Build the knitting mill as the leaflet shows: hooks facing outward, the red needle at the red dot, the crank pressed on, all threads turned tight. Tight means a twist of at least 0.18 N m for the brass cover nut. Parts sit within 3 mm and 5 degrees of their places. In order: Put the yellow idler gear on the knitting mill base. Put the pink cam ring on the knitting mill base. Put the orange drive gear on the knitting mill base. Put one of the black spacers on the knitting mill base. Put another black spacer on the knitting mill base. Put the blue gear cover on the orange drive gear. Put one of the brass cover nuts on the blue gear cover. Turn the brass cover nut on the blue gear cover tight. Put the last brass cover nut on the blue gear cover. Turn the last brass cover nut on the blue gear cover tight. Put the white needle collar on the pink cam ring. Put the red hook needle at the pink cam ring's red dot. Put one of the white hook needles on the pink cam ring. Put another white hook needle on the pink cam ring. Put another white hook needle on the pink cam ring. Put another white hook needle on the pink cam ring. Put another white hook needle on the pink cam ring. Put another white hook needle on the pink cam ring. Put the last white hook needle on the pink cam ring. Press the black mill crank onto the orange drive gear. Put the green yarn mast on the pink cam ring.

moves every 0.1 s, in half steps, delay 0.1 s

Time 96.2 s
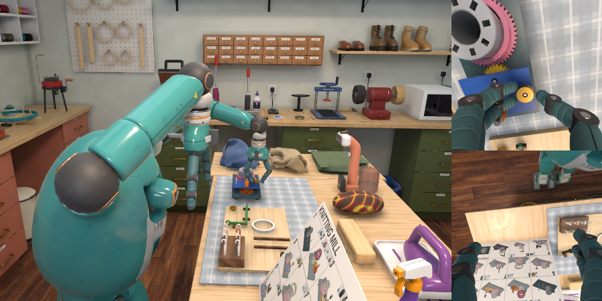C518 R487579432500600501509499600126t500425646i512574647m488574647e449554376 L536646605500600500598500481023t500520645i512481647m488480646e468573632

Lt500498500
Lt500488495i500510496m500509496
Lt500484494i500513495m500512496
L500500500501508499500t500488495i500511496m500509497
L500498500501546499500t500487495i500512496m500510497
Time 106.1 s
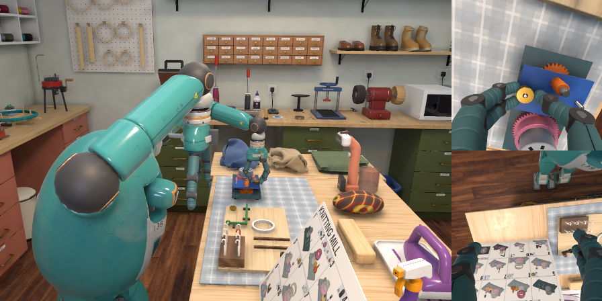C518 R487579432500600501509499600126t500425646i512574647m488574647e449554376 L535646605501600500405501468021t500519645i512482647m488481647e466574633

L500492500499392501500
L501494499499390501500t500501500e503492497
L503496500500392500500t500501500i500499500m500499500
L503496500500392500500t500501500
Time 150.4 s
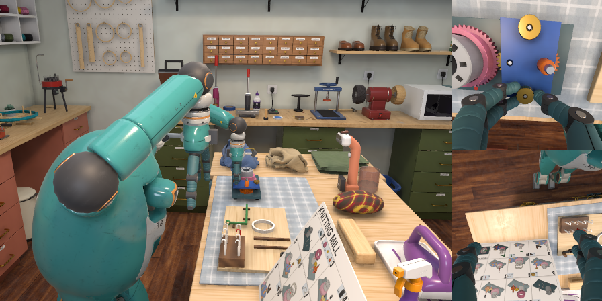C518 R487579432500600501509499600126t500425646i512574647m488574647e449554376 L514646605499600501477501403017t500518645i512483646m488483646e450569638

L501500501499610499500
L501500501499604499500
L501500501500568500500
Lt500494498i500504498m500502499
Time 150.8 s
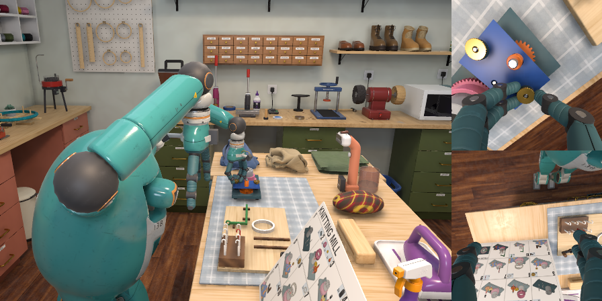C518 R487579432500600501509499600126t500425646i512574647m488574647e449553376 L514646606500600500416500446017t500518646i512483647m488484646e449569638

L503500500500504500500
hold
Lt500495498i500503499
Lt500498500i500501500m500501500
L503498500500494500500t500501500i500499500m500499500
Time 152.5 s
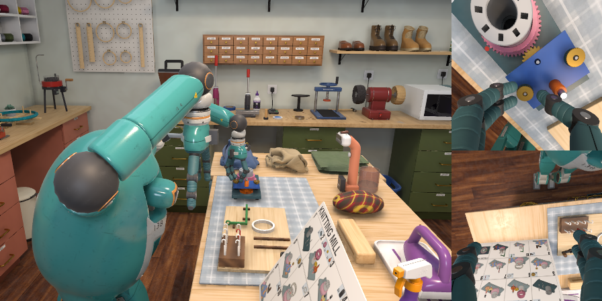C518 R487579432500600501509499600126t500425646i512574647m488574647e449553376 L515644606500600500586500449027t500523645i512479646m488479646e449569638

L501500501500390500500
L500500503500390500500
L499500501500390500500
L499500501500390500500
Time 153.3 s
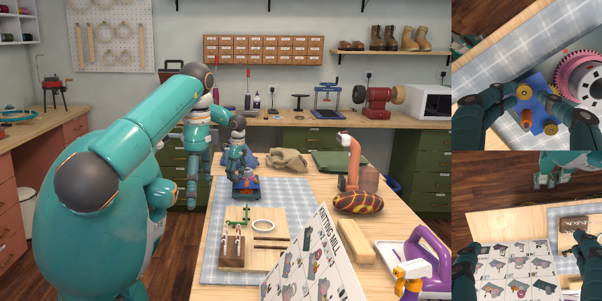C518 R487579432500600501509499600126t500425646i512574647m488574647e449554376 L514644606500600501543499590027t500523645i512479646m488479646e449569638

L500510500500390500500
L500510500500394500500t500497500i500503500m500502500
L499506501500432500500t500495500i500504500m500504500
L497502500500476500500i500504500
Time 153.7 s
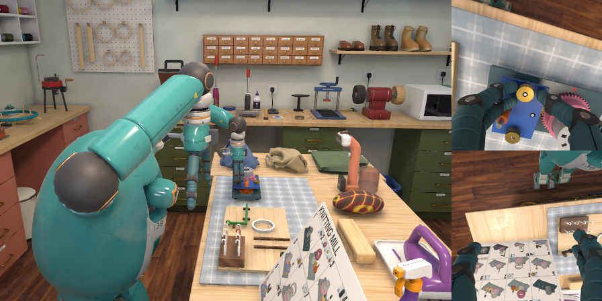C518 R487579432500600501509499600126t500425646i512574647m488574647e449554376 L514646606500600501467499595025t500522645i512480646m488480646e449569638

Lt500498499i500502499m500501500
L500500500500500500500t500490496i500509497m500507498
Lt500486494i500511496m500510497
L500500500500506500500t500485494i500512496m500510496
L501500501500542500500t500486494
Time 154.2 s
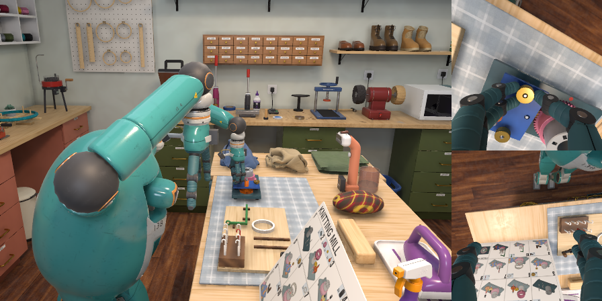C518 R487579432500600501509499600126t500425646i512574647m488574647e449554376 L514646606500600501463499593017t500517644i512482646m488484646e449569638

L503498500500582500500i500513496m500510497e503494497
L503498500500604500500t500487495m500509497
L501498499500612500500
L500500500500610500500t500488495m500508497
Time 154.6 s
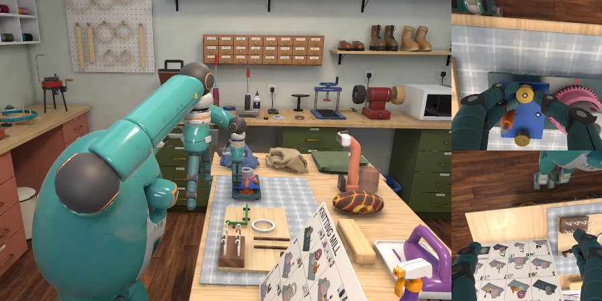C518 R487579432500600501509499600126t500425646i512574647m488574647e449554376 L514646606500600501524499597016t500516644i512482646m488485646e449569638

L500500500500608500500t500489496i500512496
L501500501501608499500
L501500501501608499500t500487495i500513495
L501500501500608500500i500514495m500510497
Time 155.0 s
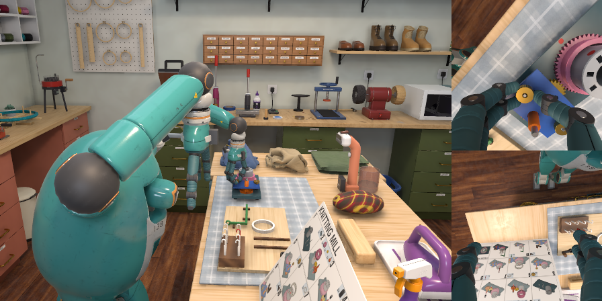C518 R487579432500600501509499600126t500425646i512574647m488574647e449554376 L515646606500600501588499548016t500516644i512482646m488484646e450569638

L501500501500608500500t500486494
L501500501501608499500
L501500501501608499500t500488495i500513495m500509496
L501500501500608500500
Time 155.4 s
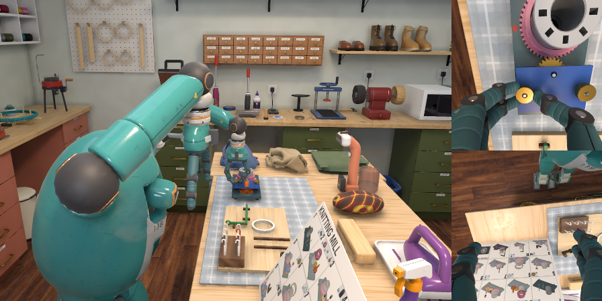C518 R487579432500600501509499600126t500425646i512574647m488574647e449554376 L514646605500600500595500469016t500516644i512482646m488484646e450569638

L503500503500602500500t500486494i500515495m500511496
L503500503501568499500t500474486i500524489m500521491
L504500504501526499500t500463475i500534482m500530484
hold
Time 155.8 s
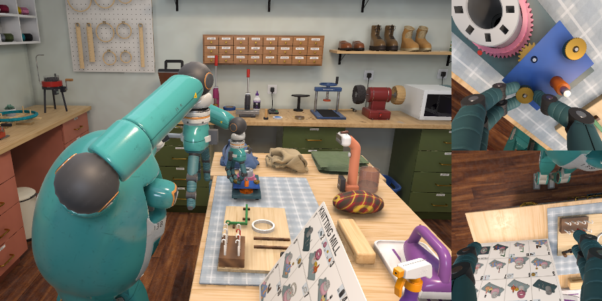C518 R487579432500600501509499600126t500425646i512574647m488574647e449554376 L514646605500600501560501420015t500516644i512483646m488485645e450569638

Lt500463475
hold
Lt500464476
L504498504500500500500
L503498503499518499500
L500500500500540497500
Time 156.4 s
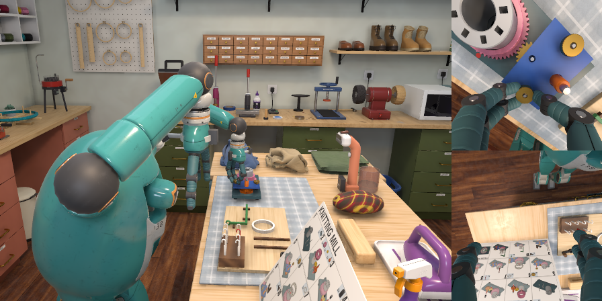C518 R487579432500600501509499600126t500425646i512574647m488574647e449554376 L514647605499600500558501418014t500515644i512483646m488486645e450569638

L500500500501554499500
L500498500500562500500
L499498501499566499500t500467480i500530485m500525488
L500500503499566499500t500464476i500533482m500528485
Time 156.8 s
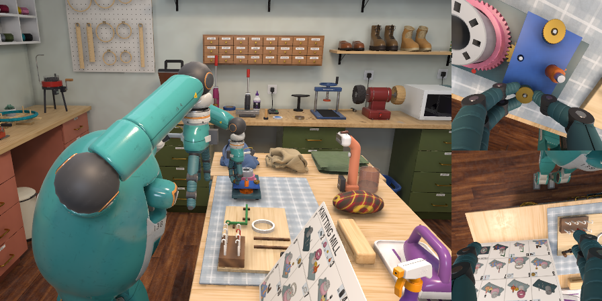C518 R487579432500600501509499600126t500425646i512574647m488574647e449554376 L514647605500600501519501402013t500515644i512483646m488486645e449569638

L500500503500566500500t500467480i500530485m500525488
L500498503500562500500t500470483i500527487m500522490
L500500503500542500500t500467480i500530485m500525488
L501500501500518500500t500464476i500533482m500528485
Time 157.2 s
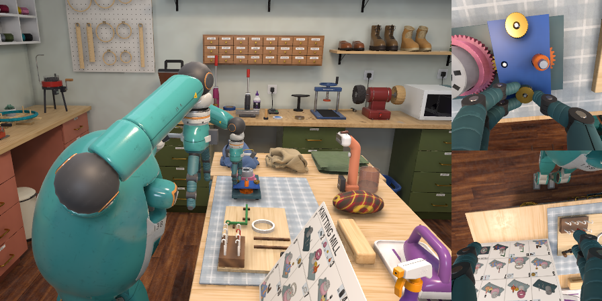C518 R487579432500600501509499600126t500425646i512574647m488574647e449554376 L513646605500600500473500404014t500516644i512483646m488486645e449569638

L501498501500518500500
L500498503500530500500
L500500503500536500500t500464477
L500500503500534500500
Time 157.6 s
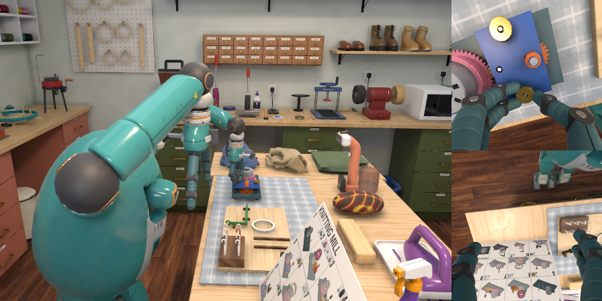C518 R487579432500600501509499600126t500425646i512574647m488574647e449554376 L513647605500600500455501411013t500515644i512483646m488487645e448568638

L501498501500522500500
hold
hold
L501498501499510499500
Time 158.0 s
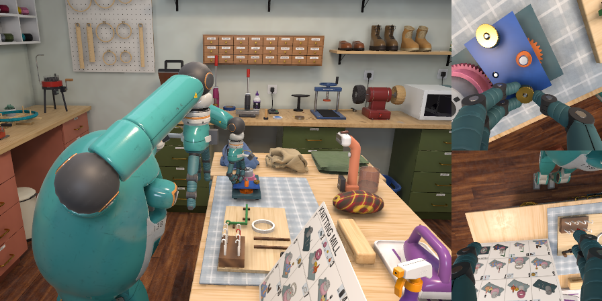C518 R487579432500600501509499600126t500425646i512574647m488574647e449554376 L513647605500600500443501418013t500515644i512483646m488487645e448568638

L501498501499522499500
L501498501500540500500
L501498501500556500500
L501498501500564500500
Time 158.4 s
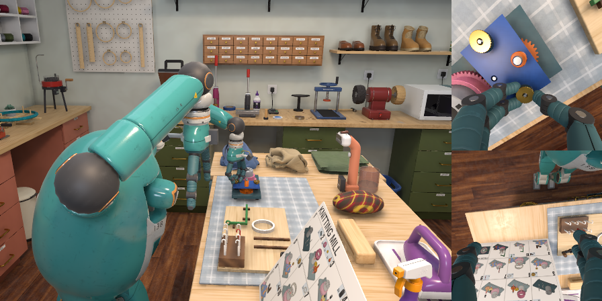C518 R487579432500600501509499600126t500425646i512574647m488574647e449554376 L513647606501600500426501433013t500515644i512483646m488487645e448568638

L500498503500562500500
L501498501500540500500
L501498501500516500500t500467480i500531484m500525487
L501498501500518500500t500466479
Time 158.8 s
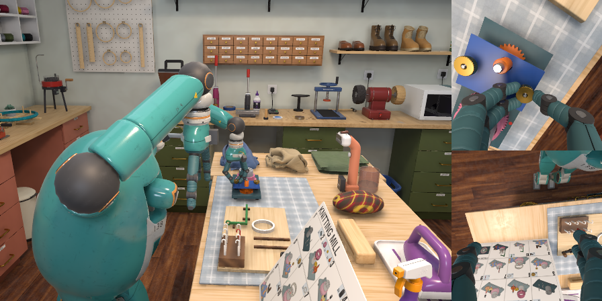C518 R487579432500600501509499600126t500425646i512574647m488574647e449554376 L513647606501600500407500464013t500515644i512483646m488487645e448568638

L501498501500530500500t500465478i500533483m500527486
L501498501500536500500i500533482
L501498501500536500500
L501498501500522500500
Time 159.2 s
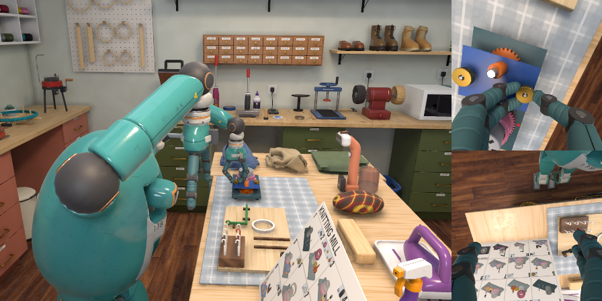C518 R487579432500600501509499600126t500425646i512574647m488574647e449554376 L513647606501600500401501486013t500515644i512483646m488487645e448568638

hold
hold
L501496499501500501500t500472485i500526488m500520490
L504494496501492501500t500490496i500509497m500507497
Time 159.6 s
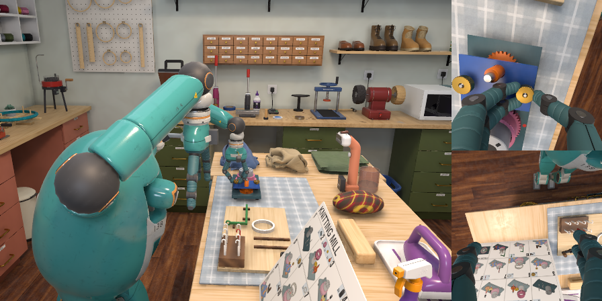C518 R487579432500600501509499600126t500425646i512574647m488574647e449554376 L513647606500600500400500492013t500515644i512483646m488487645e448568638

L504492496501452501500t500501500i500499500m500499500
L504490496501410499500t500502500i500498500m500498500
L504488496501390499500t500501499i500497500m500497500
L502490496500386500500m500498500
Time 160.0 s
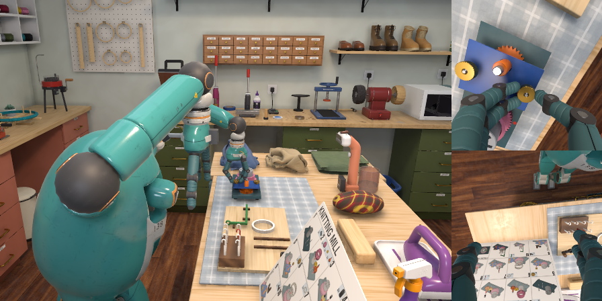C518 R487579432500600501509499600126t500425646i512574647m488574647e449554376 L514645606500600501413501450020t500520645i512482646m488484645e449569638

L501496499499386501500
L501498499500388500500i500499500m500498500
L501502499500386500500t500502501i500499500m500497501
L500506500500386500500t500503501i500499500m500496501
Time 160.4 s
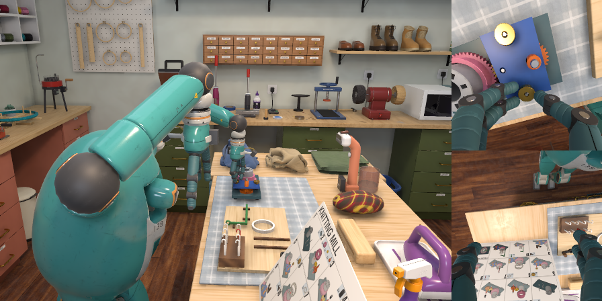C518 R487579432500600501509499600126t500425646i512574647m488574647e449554376 L514644605500600501482501402020t500519644i512480646m488482645e449569638

L501508501500388500500i500499500
L503508500501396499500t500498501i500503500m500503500
L503506500501434499500i500504500m500504500
L500504500499478499500m500499500
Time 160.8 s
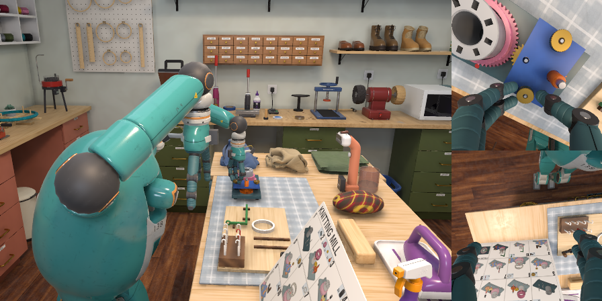C518 R487579432500600501509499600126t500425646i512574647m488574647e449554376 L515646605500600501557501418023t500520645i512481646m488480646e450570638

Lt500496500i500504500m500499500
L500500500500500500500t500499500i500499500m500501500
Lt500484493i500512495m500514495
Lt500474486i500520491m500523491
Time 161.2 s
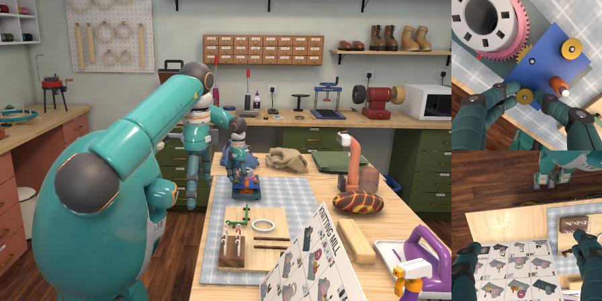C518 R487579432500600501509499600126t500425646i512574647m488574647e449554376 L515646605500600501560500420020t500518645i512482646m488480647e450570638

Lt500472484i500523490m500524490
Lt500472484m500525490
Lm500525489
Li500519492
Lt500473485i500518492m500524490
